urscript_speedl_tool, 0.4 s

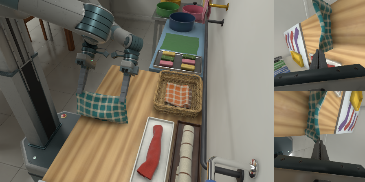R -242 661 728, -18 71 -68, -17 -70 -69, 2. L -45 660 678, -17 71 -68, 18 70 69, 2. Base. Camera 1616, 2 67 75, 100 -3 0

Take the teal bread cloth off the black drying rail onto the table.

speedl(in_tool([-0.001, -0.150, -0.011, 0.03, 0.00, 0.00]), a=5) # right
rq_move(255) # right
speedl(in_tool([0.001, 0.149, -0.011, -0.03, 0.00, 0.00]), a=5) # left
rq_move(255) # left
set_base([0.000, 0.000, 0.000])
